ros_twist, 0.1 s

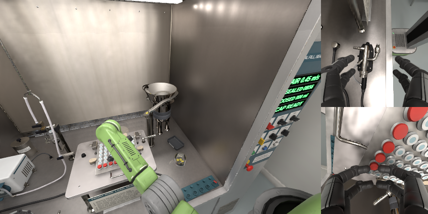R 602 -60 247, 18 -33 -93, 88 48 0, 14, tips 19 -16 131, 18 15 131, -18 11 129, -18 -10 129. L 465 412 155, -1 -50 -87, -100 1 0, 94, tips 19 55 146, 18 -55 147, -18 -55 146, -18 55 146. Base. Head -21 31. Camera 118 -30 831, 80 -31 -52, -36 -93 0

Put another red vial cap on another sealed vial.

right_twist: {linear: {x: 0.000, y: 0.000, z: -0.010}, angular: {x: 0.00, y: 0.00, z: 0.00}}
right_gripper: {position: 0.012}
right_thumb: {thumb_x: 0.000, thumb_y: 0.000, thumb_z: 0.010}
right_index: {index_x: 0.010, index_y: 0.010, index_z: 0.010}
right_middle: {middle_x: 0.000, middle_y: 0.000, middle_z: 0.000}
right_ring: {ring_x: 0.000, ring_y: 0.000, ring_z: 0.000}
left_twist: {linear: {x: 0.000, y: 0.000, z: 0.000}, angular: {x: 0.00, y: 0.00, z: 0.00}}
left_gripper: {position: 0.094}
left_thumb: {thumb_x: 0.000, thumb_y: 0.000, thumb_z: 0.000}
left_index: {index_x: 0.000, index_y: 0.000, index_z: 0.000}
left_middle: {middle_x: 0.000, middle_y: 0.000, middle_z: 0.000}
left_ring: {ring_x: 0.000, ring_y: 0.000, ring_z: 0.000}
cmd_vel: {linear: {x: 0.000, y: 0.000}, angular: {z: 0.00}}
head: {pan: 0.00, tilt: 0.00}
